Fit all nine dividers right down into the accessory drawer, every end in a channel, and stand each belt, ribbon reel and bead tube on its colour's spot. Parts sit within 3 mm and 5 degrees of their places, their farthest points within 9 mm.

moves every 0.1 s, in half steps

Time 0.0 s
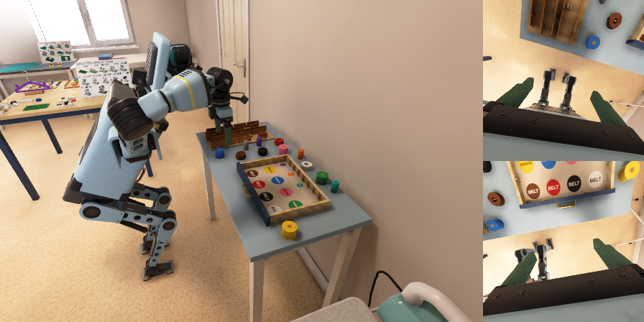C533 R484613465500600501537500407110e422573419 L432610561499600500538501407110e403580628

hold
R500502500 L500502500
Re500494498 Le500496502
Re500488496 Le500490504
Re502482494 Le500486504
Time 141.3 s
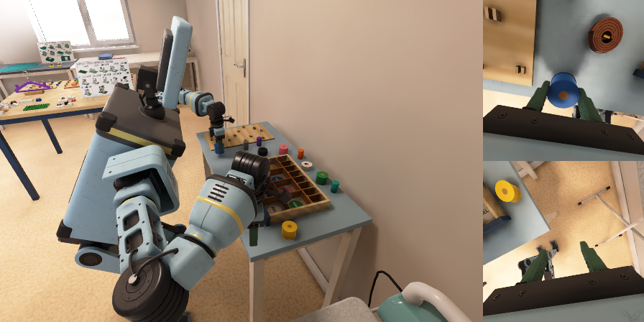C533 R507640372500600501509501400063e463607312 L469669546500600500531500405052e407610592

L528424478500490500500e540468491
L551442457500482502500e574472485
L571464441500476502500e600478472
L583478433500472500500e605482464
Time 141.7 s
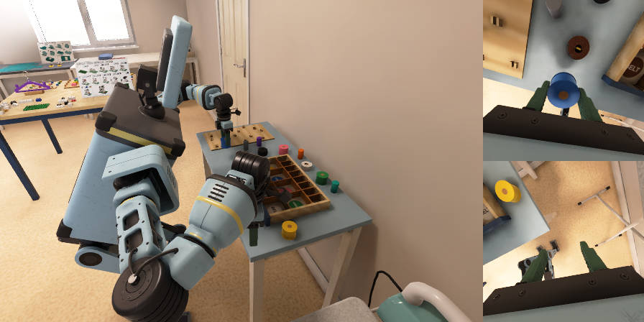C533 R507640372500600501509501400063e463606312 L481658536499600500544501410052e421604589

L587490431500470498500e605486454
L585496431498470498500e595492450
L585500429498470498500e593494442
L587502429500470498500e591496435
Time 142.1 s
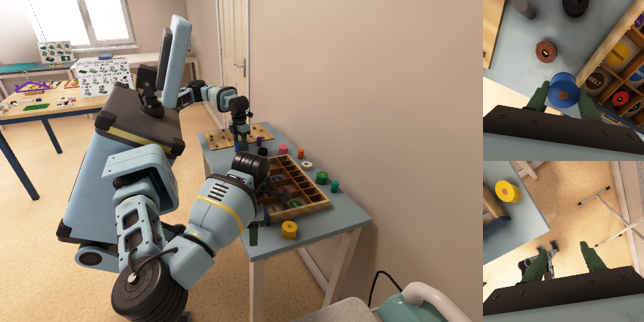C533 R507640372500600501509501400063e463606311 L499658521499600500563500423052e443602578

L587500431500470500500e585494429
L585498431500470500500
L585500431500470498500
L585502431500470498500
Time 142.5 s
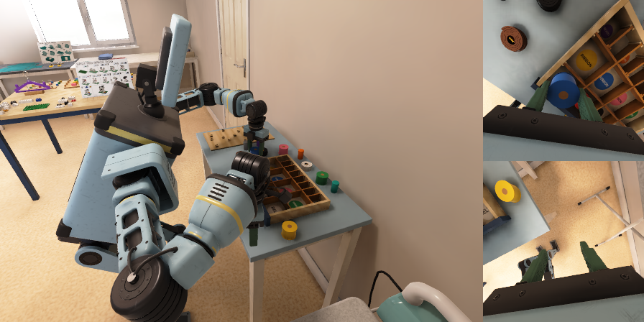C533 R507640372500600501509501400063e463606311 L518658506499600500579501439052e461601561

L585502433500470498500
L585506433500470498500
L581516437500472498500
L571526443500476498500
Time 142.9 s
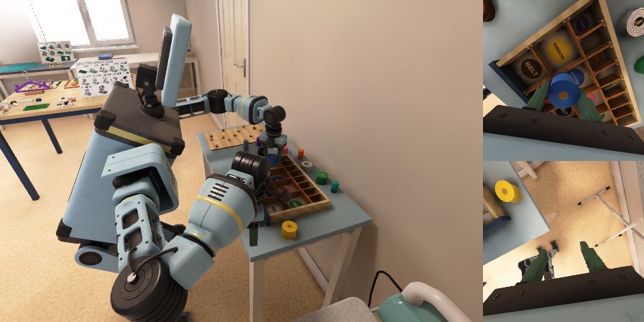C533 R507640372500600501509501400063e463606311 L534659493499600500590501455052e473604540

L547532463502484498500e525514432
L526532484502492498500e511508464
L510522498e504510490
Le500506500
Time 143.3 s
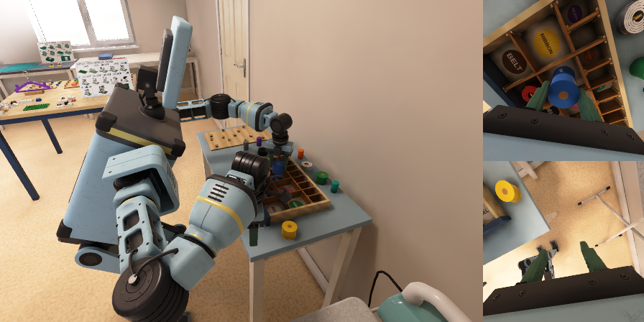C533 R507640372500600501509501400063e463607312 L541666488500600501593501463052e477606530

L500504502
hold
hold
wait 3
L500500502
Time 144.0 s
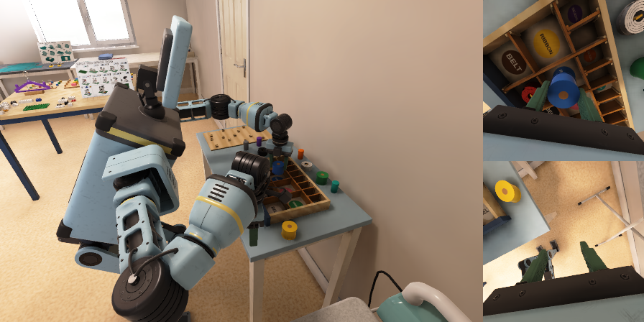C533 R507640372500600501509501400063e463606312 L541666488500600501593501463052e477607530

hold
L500498502
hold
hold
hold
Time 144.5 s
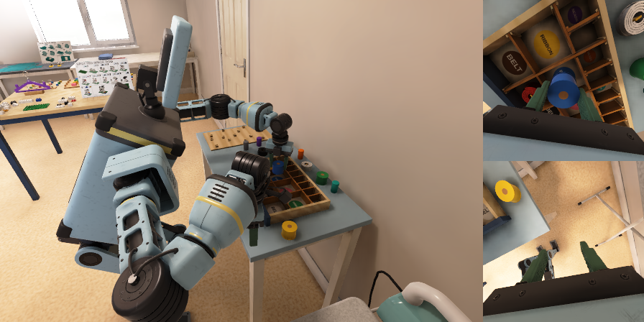C533 R507640372500600501509501400063e463606312 L541666488500600501593501463052e477607531

L502512496
L502524492498500500500
L502536494
L502542498
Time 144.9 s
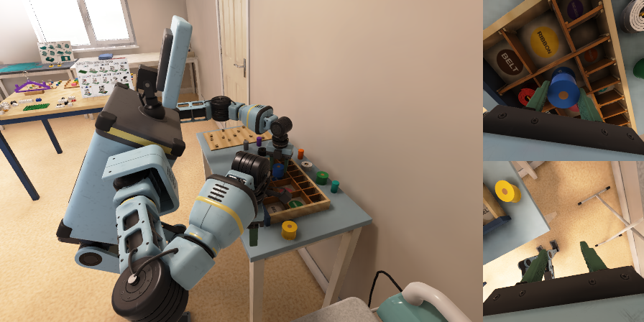C533 R507640372500600501509501400063e463606312 L541670487500600500593500463052e477609530

L500540500
L500532500
L500522500
L500514500500500500510
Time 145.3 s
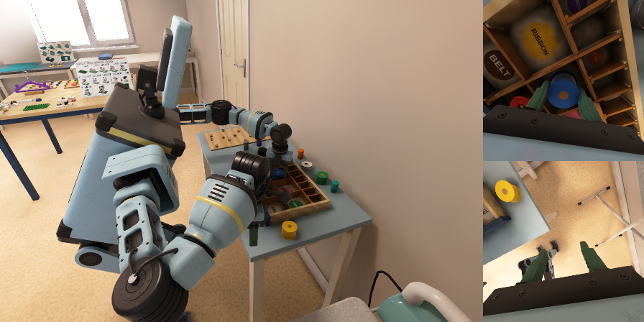C533 R507640372500600501509501400063e463606312 L541677487500600500593500463052e477613529

L500506500500500500509
hold
hold
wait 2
L500486500
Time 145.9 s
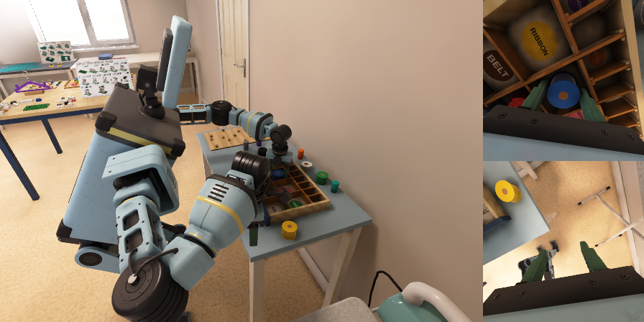C533 R507640372500600501509501400063e463606312 L541678487500600500593500463061e477614529

L500468500
L498444502e498462506
L492432506500500500510
L476438528
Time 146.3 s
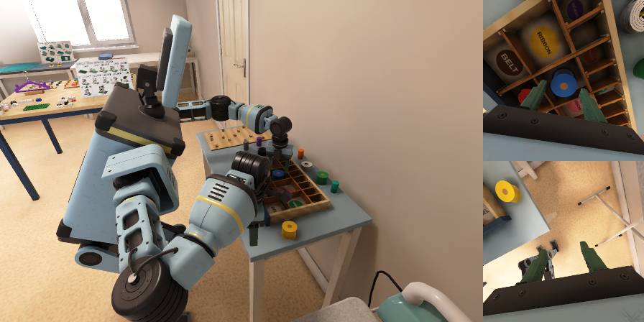C533 R507640372500600501509501400063e463606311 L541667488500600500593500463071e477607531

L459458553500502500500
L447474573500504500500
L439488579500504500500e454486597
L435496581500504502500
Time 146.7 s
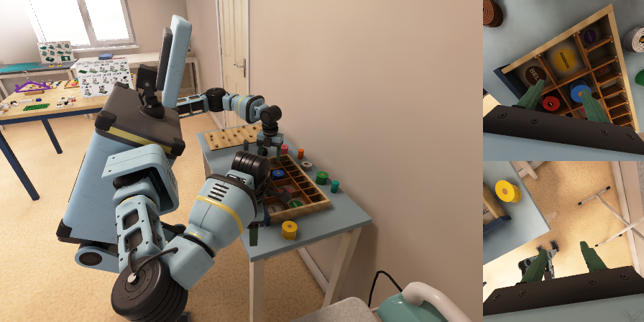C533 R507640372500600501509501400063e463606311 L530661501501600500592500461071e469603550

L435498583500504502500
L435502581500504502500
L435502581500504500500
L435502581500504500500e431500571
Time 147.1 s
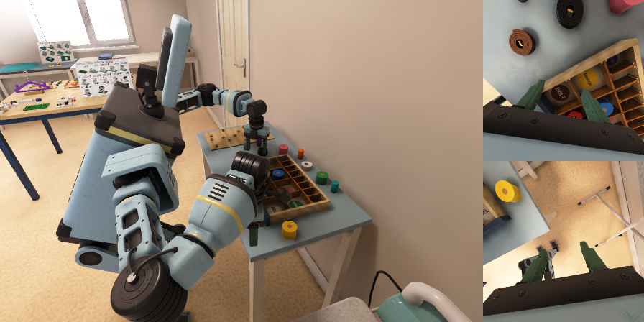C533 R507640372500600501509501400063e463606311 L516661519500600500591500458071e455604568

L435504583500504502500e427496565
L437510581500504502500e425506559
L441518577500504500500e423510553
L451540563e435516541
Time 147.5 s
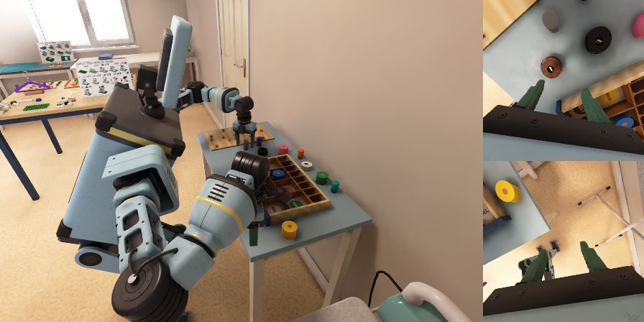C533 R507640372500600501509501400063e463606311 L502663536500600500589499455071e439604581

L465552547500502502500
L482550524
L494538508
L500524500
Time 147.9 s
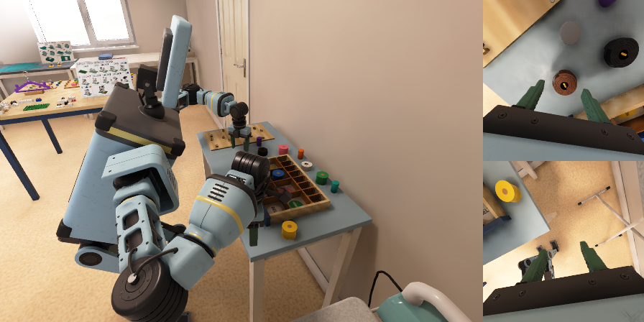C533 R507640372500600501509501400063e463606311 L497673542500600499589500454071e433609584

hold
hold
L500500500
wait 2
L502508498
